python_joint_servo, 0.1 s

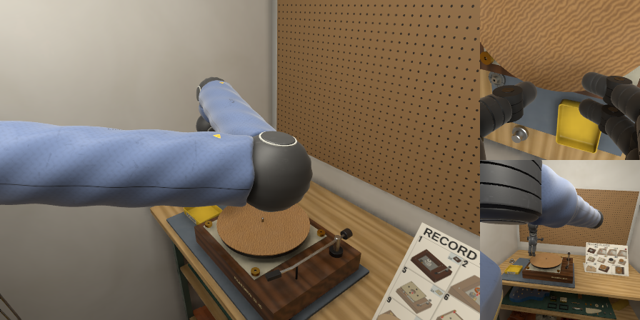R joints 76 47 -81 108 -83 -23 -21, 779 -250 210, 27 1 -96, -95 19 -26, 44, tips 0 -35 176, 15 31 178, -15 32 177. Torso joints 899. Base. Camera 122 -862 796, 67 58 -47, 63 -77 -5
arm.servo_j([1.331, 0.819, -1.420, 1.888, -1.450, -0.395, -0.359])
arm.gripper.move(0.044)
arm.move_thumb(0.000, -0.035, 0.176)
arm.move_index(0.015, 0.031, 0.178)
arm.move_middle(-0.015, 0.032, 0.177)
torso.move(0.899)
base.move(0.000, 0.000, 0.000)

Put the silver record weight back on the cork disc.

arm.servo_j([1.447, 0.695, -1.549, 1.690, -1.463, -0.203, -0.346])
arm.gripper.move(0.046)
arm.move_thumb(0.000, -0.036, 0.177)
arm.move_index(0.015, 0.035, 0.178)
arm.move_middle(-0.015, 0.034, 0.178)
